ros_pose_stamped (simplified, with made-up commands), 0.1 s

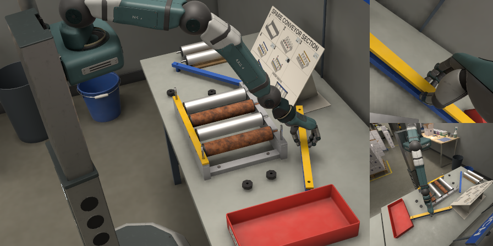R 629 -334 66, 0 0 -100, 85 -53 0, 19, tips 16 29 124, 24 63 125, 6 64 125. Base. Camera -205 -1425 1220, 28 75 -60, 89 -44 -12
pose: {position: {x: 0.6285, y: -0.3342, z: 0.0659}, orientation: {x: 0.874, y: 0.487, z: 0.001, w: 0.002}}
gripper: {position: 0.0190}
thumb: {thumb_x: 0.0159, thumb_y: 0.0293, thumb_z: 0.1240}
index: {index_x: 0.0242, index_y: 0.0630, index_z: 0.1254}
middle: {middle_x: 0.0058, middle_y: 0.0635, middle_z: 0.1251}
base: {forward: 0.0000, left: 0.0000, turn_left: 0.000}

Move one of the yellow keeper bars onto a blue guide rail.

pose: {position: {x: 0.6300, y: -0.3324, z: 0.0536}, orientation: {x: 0.874, y: 0.486, z: 0.000, w: 0.002}}
gripper: {position: 0.0044}
thumb: {thumb_x: 0.0173, thumb_y: 0.0434, thumb_z: 0.1199}
index: {index_x: 0.0229, index_y: 0.0544, index_z: 0.1226}
middle: {middle_x: 0.0061, middle_y: 0.0568, middle_z: 0.1222}
base: {forward: 0.0001, left: 0.0000, turn_left: 0.000}
